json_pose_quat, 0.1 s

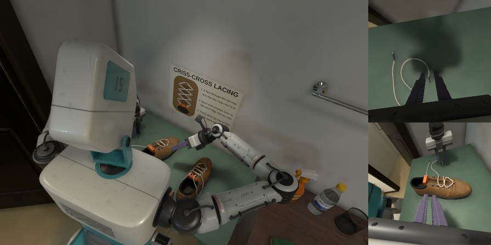R 403 -62 168, -9 70 -71, 88 -28 -39, 12. L 511 233 23, 0 0 -100, 98 -20 0, 26. Base. Camera -180 -269 924, 70 21 -68, 37 -92 9
{"right": {"position": [0.403, -0.062, 0.168], "rotation": [0.347, -0.785, -0.488, -0.162], "gripper": 0.012}, "left": {"position": [0.511, 0.233, 0.023], "rotation": [0.000, -0.776, -0.631, 0.000], "gripper": 0.026}, "base": [0.000, 0.000, 0.000]}

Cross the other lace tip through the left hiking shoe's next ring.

{"left": {"position": [0.509, 0.233, 0.020], "rotation": [0.000, -0.770, -0.638, 0.000]}}
